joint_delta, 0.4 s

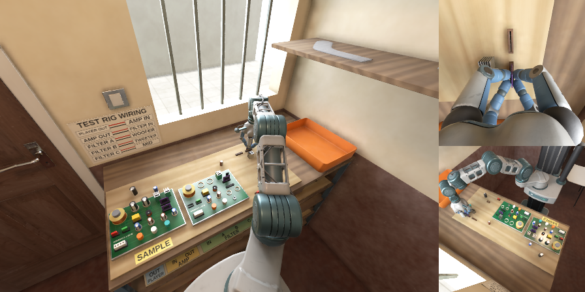R joints 50 -21 54 54 -1 71 17, 620 -383 56, 1 0 -100, 70 -72 1, 12, tips 0 -15 157, 15 0 157, 0 15 157, -15 0 157. Torso joints 573. Base. Camera 15 124 714, 67 -35 -65, -46 -89 0

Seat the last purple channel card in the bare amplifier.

R499501497499500504500489t500508496i489499494m501492496r507499497 B500500500
